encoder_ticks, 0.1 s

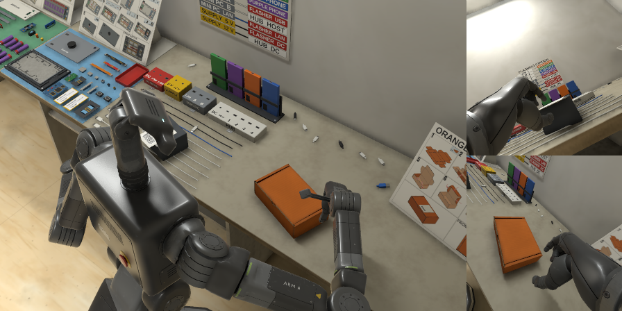R joints 60 54 -67 104 77 -48 10, 479 -151 937, -6 22 -97, 78 62 9, 40, tips 15 9 124, 15 85 125, 6 44 74, -10 41 66, -21 39 60. L joints -27 7 58 88 135 -69 -100, 227 495 857, 89 -16 -42, -44 -5 -90, 17, tips 15 -24 124, 15 -69 125, 7 -44 74, -10 -40 66, -21 -39 59. Torso joints 331. Base. Camera -350 -838 2299, 41 55 -73, 78 -63 -3
2734,2660,1281,3236,2927,1503,2164,40,15,9,124,15,85,125,6,44,74,-10,41,66,-21,39,60,1738,2124,2709,3046,3584,1263,906,17,15,-24,124,15,-69,125,7,-44,74,-10,-40,66,-21,-39,59,331,0,0,2048

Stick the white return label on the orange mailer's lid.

2733,2660,1281,3236,2925,1504,2166,41,15,9,125,15,85,125,6,44,74,-10,41,65,-22,39,59,1741,2126,2708,3041,3584,1262,904,18,15,-24,124,15,-70,125,6,-43,74,-10,-40,66,-21,-39,59,331,0,0,2048
